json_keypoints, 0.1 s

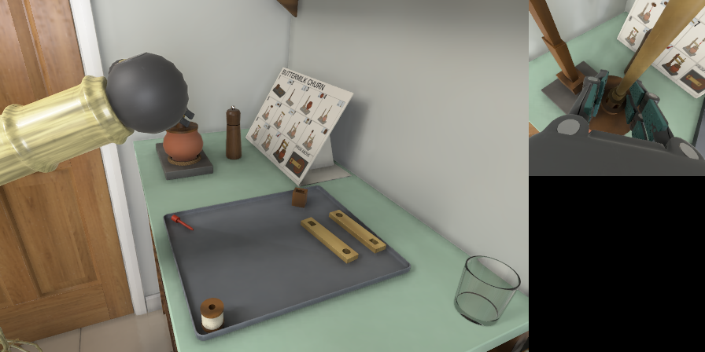R 802 -38 179, 75 8 -66, 11 -99 0, 38. Base. Camera 235 -982 521, 63 62 -46, 71 -70 3
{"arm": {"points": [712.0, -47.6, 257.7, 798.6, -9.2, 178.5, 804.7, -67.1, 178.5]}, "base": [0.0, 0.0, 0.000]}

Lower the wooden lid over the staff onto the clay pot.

{"arm": {"points": [712.3, -48.1, 256.5, 797.6, 1.9, 177.3, 806.1, -79.0, 177.3]}}
